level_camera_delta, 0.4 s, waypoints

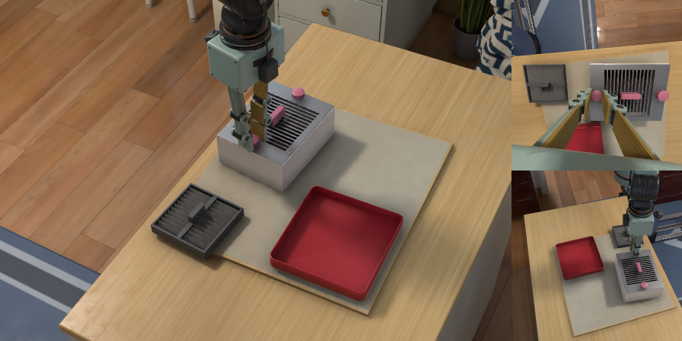R -57 1082 1121, 0 100 0, 68 0 74, 26. Camera 2001, -3 73 69, 100 5 0

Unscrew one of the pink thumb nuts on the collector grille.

R500500500500423500491
